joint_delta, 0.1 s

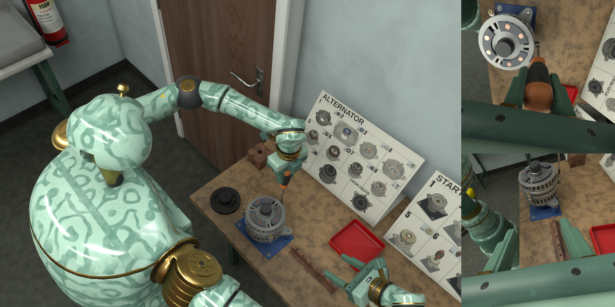R joints 60 74 -80 75 -58 95 -139, 394 -376 223, -2 88 -48, 100 2 -1, 60. L joints 101 -10 -105 61 -104 95 122, 470 -97 277, 1 -1 -100, 99 -13 1, 29. Torso joints 462. Base. Camera -71 -521 1283, 38 47 -80, 76 -65 -3

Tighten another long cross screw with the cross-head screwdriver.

R500499500498499501499500 L501496489493515495316471
